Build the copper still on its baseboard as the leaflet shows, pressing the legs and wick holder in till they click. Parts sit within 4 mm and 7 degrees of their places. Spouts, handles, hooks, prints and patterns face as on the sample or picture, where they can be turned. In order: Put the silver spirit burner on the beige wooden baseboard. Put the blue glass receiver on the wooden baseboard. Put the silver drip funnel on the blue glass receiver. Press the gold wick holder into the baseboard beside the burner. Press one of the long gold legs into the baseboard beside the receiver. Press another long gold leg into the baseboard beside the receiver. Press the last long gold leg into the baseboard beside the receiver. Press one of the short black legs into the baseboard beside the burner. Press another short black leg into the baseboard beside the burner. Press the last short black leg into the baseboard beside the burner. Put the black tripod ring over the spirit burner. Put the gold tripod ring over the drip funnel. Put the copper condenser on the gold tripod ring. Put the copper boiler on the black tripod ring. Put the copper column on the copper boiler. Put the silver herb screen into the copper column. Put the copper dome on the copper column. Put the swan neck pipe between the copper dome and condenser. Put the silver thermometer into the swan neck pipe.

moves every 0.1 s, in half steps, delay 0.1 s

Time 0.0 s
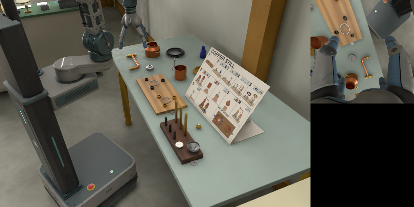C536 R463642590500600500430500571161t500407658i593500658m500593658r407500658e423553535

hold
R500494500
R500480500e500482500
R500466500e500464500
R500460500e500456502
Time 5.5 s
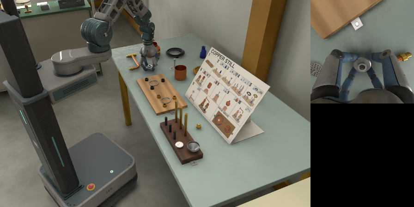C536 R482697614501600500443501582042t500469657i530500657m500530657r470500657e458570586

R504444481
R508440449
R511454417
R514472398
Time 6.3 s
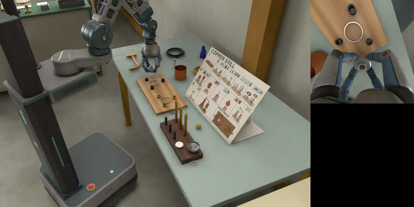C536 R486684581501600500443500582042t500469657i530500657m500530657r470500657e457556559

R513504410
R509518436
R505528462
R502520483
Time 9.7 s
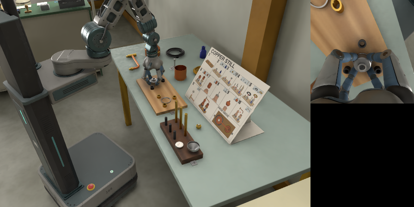C536 R488693565501600499443501582042t500469657i530500657m500530657r469500657e465560552

R500494500
R500482500
R500474500
R500476498
R500486500
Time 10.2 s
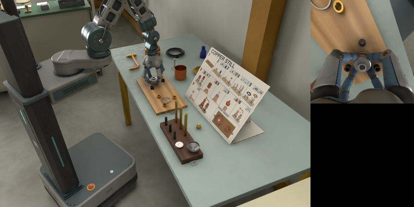C536 R489689565501600500443501582042t500469657i530500657m500530657r470500657e462557551

hold
hold
hold
R500510500500500498500
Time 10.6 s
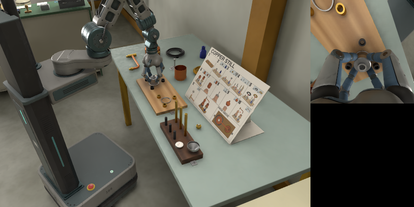C536 R489688565501600499443501582042t500469657i530500657m500530657r470500657e461557551

R500520500499500496500
R498520500
R498514500
R500512500
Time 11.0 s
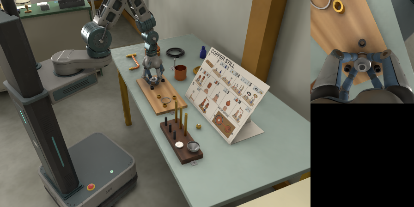C536 R488692565503600499443502582042t500469657i530500657m500530657r470500657e464559553

R500512500
hold
Ri477500490m500476488r525500488
hold
hold
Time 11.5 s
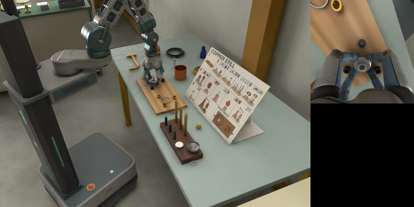C536 R488693565503600499443502582042t500469657i530500656m500530657r469500657e464560553

R500494500
R502482500
R500474500
R500476498
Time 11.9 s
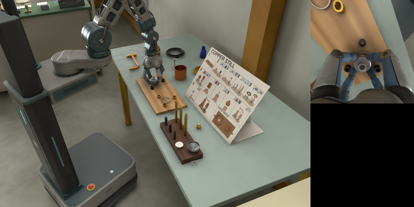C536 R488689565503600499443502582042t500469657i530500657m500530657r470500657e462558552

R500486500
hold
hold
hold
R500512498500500502500
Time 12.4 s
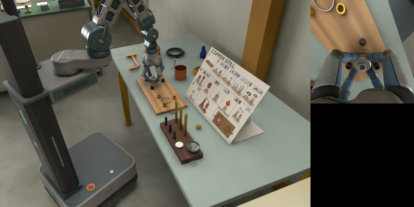C536 R489688565503600499443502582042t500469657i530500657m500530657r470500657e461557551

R500524498
R500526498500500502500
R500518500
R500508500
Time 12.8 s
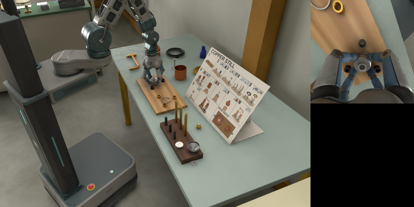C536 R488693565502600499443501582042t500469657i530500657m500530657r470500657e465560552

hold
hold
R500504500t500507498i488500496m500487495r513500495
Rt500501500i500500501m500500501r500500501
Rt500498500i502500500m500502500r498500500
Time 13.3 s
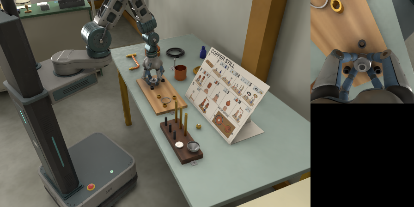C536 R488693565502600500443501582043t500469657i531500657m500530657r469500657e465560552

Rt500496500i504500500m500504500r496500500
Rt500492499i508500499m500509499r491500499
Rt500491500i510500500m500510500r490500500
Rt500494500i510500500m500510500r491500500
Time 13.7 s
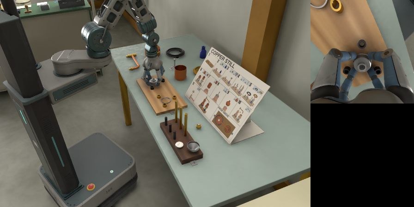C536 R488693565502600499443501582060t500460657i539500657m500539657r461500657e465560553

Rt500498501i508500501m500508501r497500500
hold
Rm500506501
Rm500506501r497500501
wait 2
R500470500i501500501m500506502r496500501
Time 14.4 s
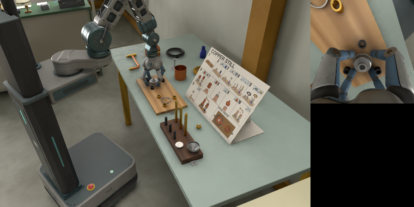C536 R488693565502600499443501582062t500459658i543500657m500540657r461500657e465560553

R503442503
R522432523i498500500m500502501r498500500
R544440547i497500500m500497500r501500500
R563452565m500496499
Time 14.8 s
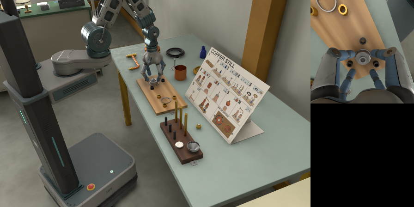C536 R491682568502600500443501582068t500459658i544500658m500546658r457500658e458554550

R569462572m500496499
R571468573500500502500
R571470573
R568472570
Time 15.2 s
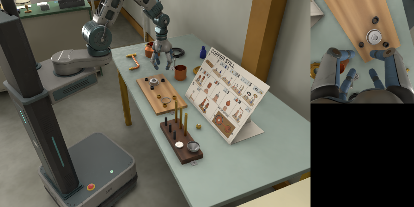C536 R506673583501600499443501582064t500459658i541500658m500542657r459500658e462558558

R561474563
R550478552
R538484538
R522490521
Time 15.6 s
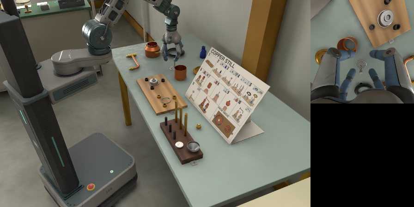C536 R518668595500600499443501582064t500459658i541500658m500542657r459500658e467564565

hold
hold
hold
B503500500
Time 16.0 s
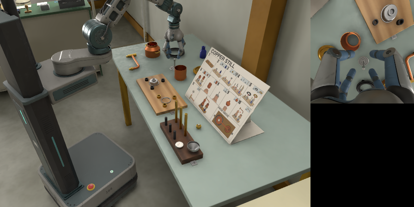C536 R520667597501600500443501582064t500459658i541500658m500542657r459500658e467564565

B512500500
R500502502 B525500500
B537500501
B548500501
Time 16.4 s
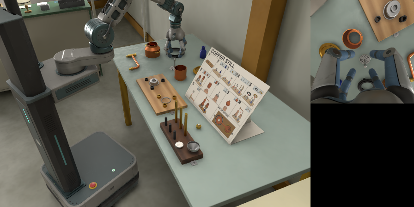C536 R527667604501600500443501582063t500459658i541500658m500542657r459500658e474564572

B555500501
B560500501
B562500501
B561500501
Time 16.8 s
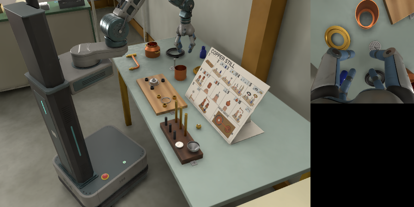C536 R543667620501600500443501582063t500459658i541500658m500542657r459500658e492564591

B556500501
B549500501
B540500500
B529500500
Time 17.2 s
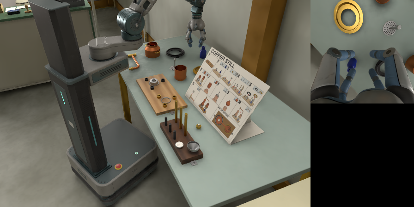C536 R559668638501600500443501582063t500459658i541500658m500542657r459500658e508564607

B516500500
hold
hold
hold
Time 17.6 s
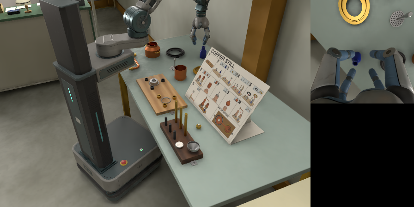C536 R563668642501600500443501582063t500459658i541500658m500542657r459500658e511564609

hold
R521498518
R541498533500502502500
R541512535
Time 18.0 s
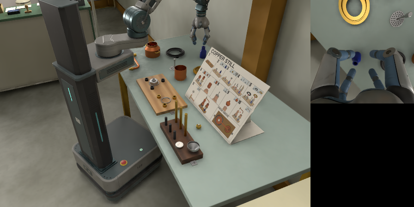C536 R566667644501600500443501582063t500459658i541500658m500542657r459500658e513568612

R531522525
R517514512
hold
hold
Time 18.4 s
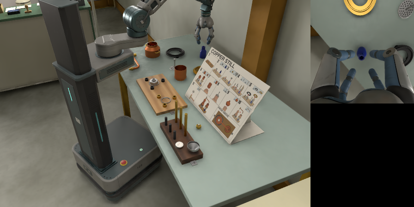C536 R572670649500600500443500582063t500459658i541500658m500542657r459500658e517573615

hold
R500530500t500502499i496500499m500497499r504500499
R500560500t500507498i488500497m500490498r511500497
R500574502t500503499i495500499m500496499r505500499
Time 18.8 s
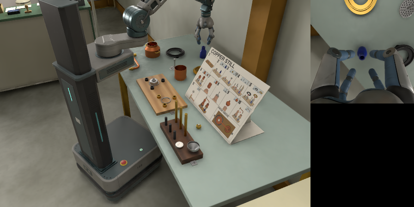C536 R572674649500600500443500582061t500460657i540500658m500540657r460500657e518576616

R500570500t500507498i489500497m500489497r511500497
R500558500t500498501i504500501m500503501r496500501
R500544500501502498500
R500524500
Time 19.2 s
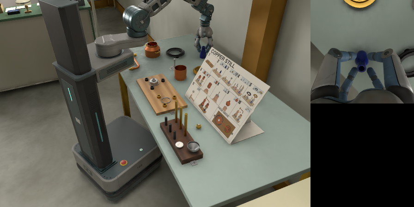C536 R572688649500600500444500583050t500465656i533500656m500534656r467500656e521583618

hold
R500498500500500500500
R500498500
hold
Rt500504500i496500500m500496500r504500500
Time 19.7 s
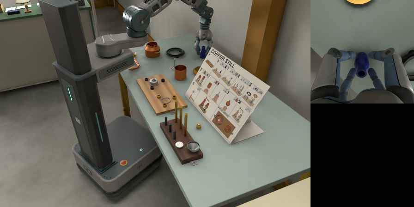C536 R572690649500600500444500583057t500462657i538500657m500538657r462500657e521583618

hold
Rt500504500
Rt500504500i496500500m500496500r504500500
Rt500504500i496500500m500496500
Rt500504500r503500500
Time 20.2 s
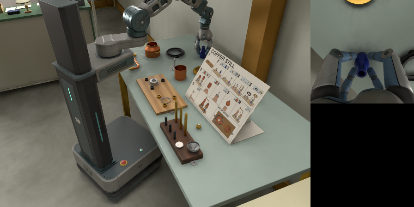C536 R572690649500600500444500583047t500467657i533500657m500534657r467500657e521583618

Rt500504500i496500500m500496500r503500500
Rt500504500i496500500m500496500r504500500
Rt500504500
Rt500499500i496500500m500501500r499500500
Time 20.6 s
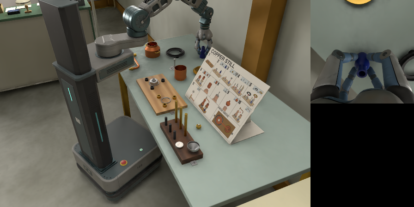C536 R572690649500600500444500583041t500471658i528500657m500530657r469500657e521583618

Rt500503498i495500498m500495498r504500498
Rt500509496i486500494m500485494r514500494
Rt500516494i479500490m500477490r523500490
Rt500515493i478500489m500476489r524500489
Rt500515494r523500490
hold
Rt500514494
hold
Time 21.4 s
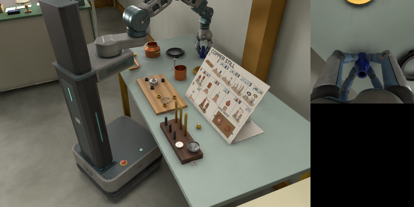C536 R572690649500600500444500583036t500473656i526500656m500528657r471500656e521583618

hold
R496474491
R489450478
R474444451
R460452427
